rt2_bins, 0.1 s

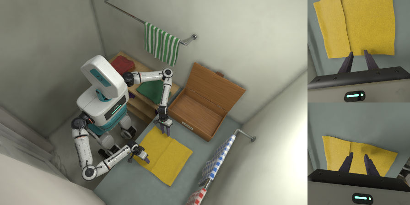R 484 -96 870, 36 10 -93, -93 0 -37, 45. L 485 177 870, 36 -17 -92, -93 1 -36, 44. Base. Camera 683 -370 2303, -27 43 -86, 80 60 5

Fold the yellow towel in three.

0 119 129 129 125 133 126 161 119 128 129 131 134 130 162 128 128 128
